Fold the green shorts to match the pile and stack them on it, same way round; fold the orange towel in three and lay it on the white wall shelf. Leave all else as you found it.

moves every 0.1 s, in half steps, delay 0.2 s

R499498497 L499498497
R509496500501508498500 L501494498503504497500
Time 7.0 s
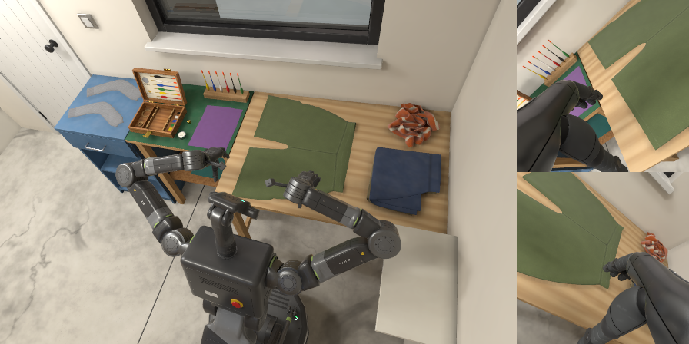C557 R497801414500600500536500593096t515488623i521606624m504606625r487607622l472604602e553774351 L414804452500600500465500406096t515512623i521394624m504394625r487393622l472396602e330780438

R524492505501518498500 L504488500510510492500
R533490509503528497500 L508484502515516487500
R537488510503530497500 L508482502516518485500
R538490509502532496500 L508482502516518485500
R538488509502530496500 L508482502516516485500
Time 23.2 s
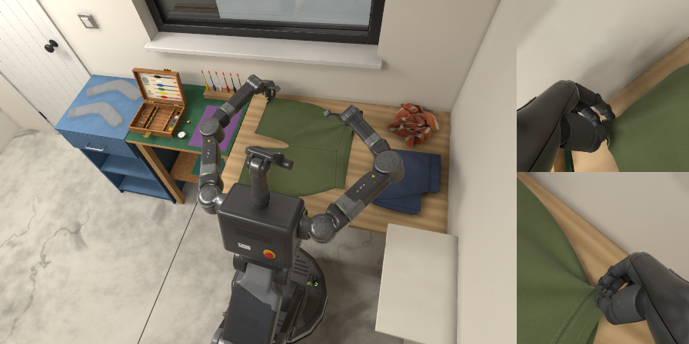C557 R556843523501600504531496595000t517548620i521561626m504556624r488553622l472555610e574787423 L464840580501600503465503406000t519453621i527442626m504448623r488449622l473447609e400800498

R496470485508500497500 L490450465508500497500
R495472482510500498500 L485452460509500495500i492521491m501505498l500501500
R493472481511500496500 L486452458511500496500t501476486i492521491r500501500e454480485
R495472482511500496500 L487454457511500496500i495523491
R495474482511500496500 L487452457511502496500t502476487i501525490
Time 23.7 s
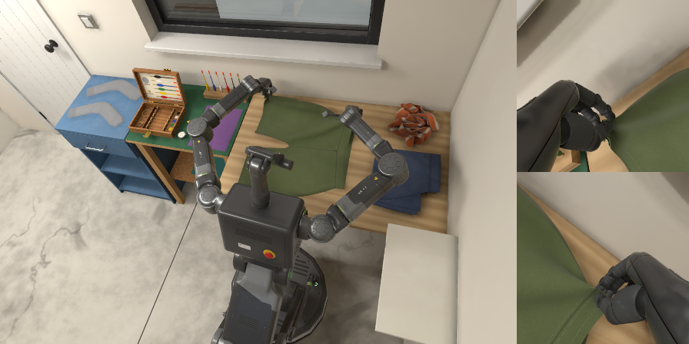C557 R555835520503599511530488595000t517548620i520561626m504556624r488553622l472555610e576784418 L462827572504599511465512407000t518452621i525441626m504448623r488449622l472447609e388796496

R495478482511500496500 L485456456509502495500
R493478481512500497500 L484460453511500496500m500503499
R493478477513500495500 L482464448513500495500i500526489m500503499l500501500
R492480474513500495500 L482466443513500495500
R494480475513500495500 L483468446511500494500
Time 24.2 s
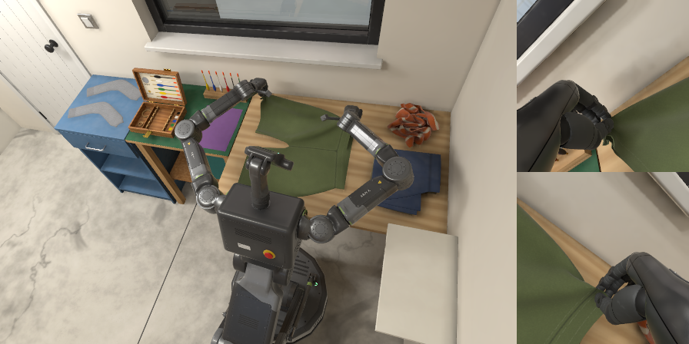C557 R554829517507598521530478593000t517548620i520561626m504556624r488553622l472555610e579782412 L458817561508597521466522409000t522451621i521439627m505452622r488450622l472448609e377792492

R494488484 L490480465508500497500
hold
hold
hold
hold
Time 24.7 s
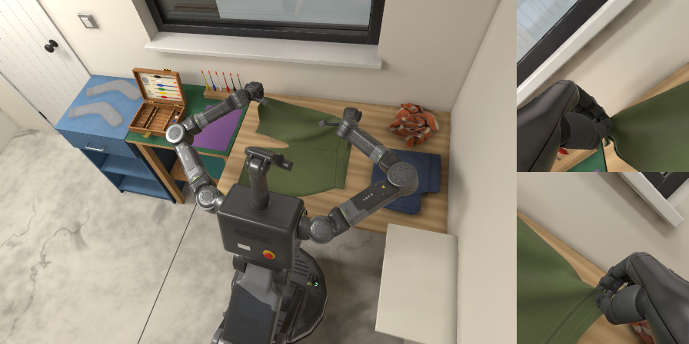C557 R552826512510595529529469591000t517548620i520561626m504556624r488553622l472555610e581782407 L455811551511595530466532411000t519450621i517439627m504453621r488450622l472449609e369792489

hold
L499496497
R501496498502500501500
hold
hold
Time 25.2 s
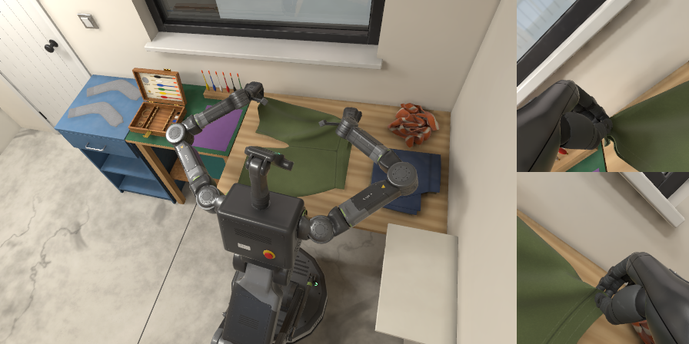C557 R552826513509595529529470591000t517548620i520561626m504556624r488553622l472555610e581782408 L455811552511595529466531411000t519450621i517439627m504453621r488450622l472449609e369792489

R499498497
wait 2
B496500500
B485499500
B471499500
B459498501
B450498501
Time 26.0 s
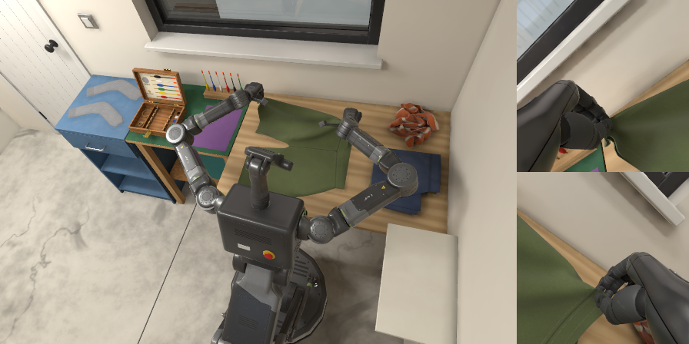C557 R552827511509595529529470591000t517548620i520561626m504556624r488553622l472555610e581783405 L455812551510595529466530411000t519450621i517439627m504453621r488450622l472449609e368792486

B443498501
B440498500
B438497500
B442497500
B447498501
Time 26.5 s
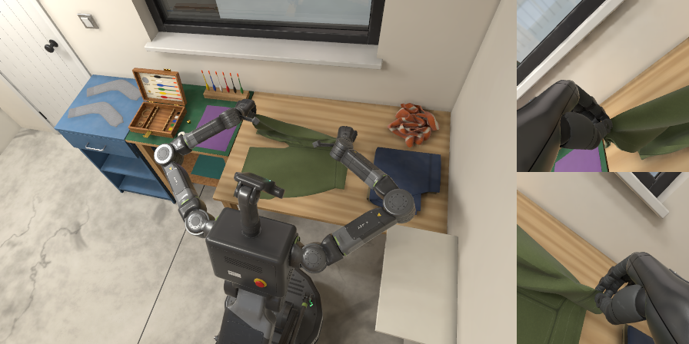C557 R542826484509595529529469591000t517548620i520561626m504556624r488553622l472555610e572782378 L445811523511595529467531411000t519450621i517439627m504453621r488450622l472449609e359792460

B457498501
B467499500
B480499500
hold
hold
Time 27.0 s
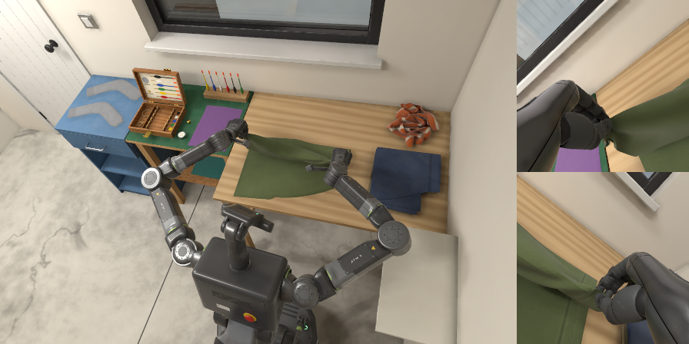C557 R534826458509595530529469591000t517548620i520561626m504556624r488553622l472555610e563783354 L437811497511595529467531411000t519450621i517439627m504453621r488450622l472449609e351792435

hold
hold
hold
hold
hold
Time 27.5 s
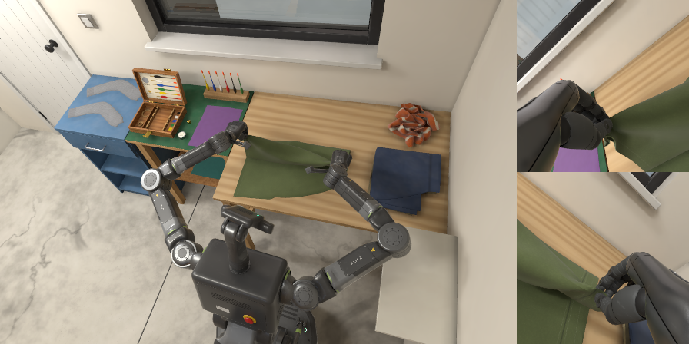C557 R534827458509595529529470591000t517548620i520561626m504556624r488553622l472555610e563783352 L437812497510595529467531411000t519450621i517439627m504453621r488450622l472449609e351792433

hold
hold
hold
hold
hold
